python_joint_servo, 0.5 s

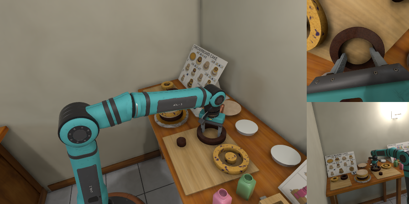R joints 26 7 99 0 75 -35, 651 -287 29, 0 0 -100, -15 99 0, 69. Base. Camera 39 -569 702, 56 61 -56, 65 -74 -16
arm.servo_j([0.453, 0.114, 1.722, 0.001, 1.305, -0.608])
arm.gripper.move(0.069)
base.move(0.000, 0.000, 0.000)

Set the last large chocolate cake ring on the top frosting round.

arm.servo_j([0.430, 0.097, 1.696, -0.002, 1.347, -0.583])
arm.gripper.move(0.079)
